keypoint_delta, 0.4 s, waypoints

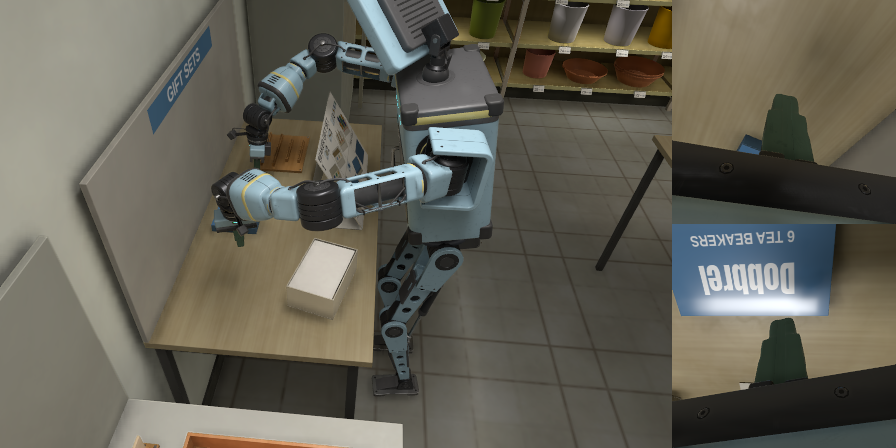R -251 1033 1396, -9 99 -9, -11 8 99, 0. L -258 1027 1053, 2 100 8, -98 3 -19, 0. Base. Camera 1162, 1 67 74, 100 -2 0

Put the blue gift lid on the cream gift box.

R465520578475493486481496485 L476513558497499516486495536 B500500500
